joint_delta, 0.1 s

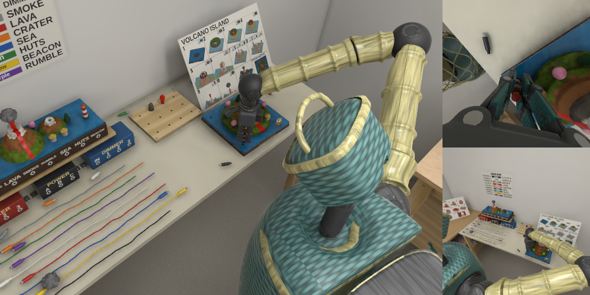R joints 124 49 49 124 101 67 15, 605 -207 74, 0 0 -100, 77 -64 0, 12. Torso joints 578. Base. Camera -184 469 1204, 52 -39 -76, -53 -85 6

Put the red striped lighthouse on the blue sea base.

R498498499500498498502496 B500500500
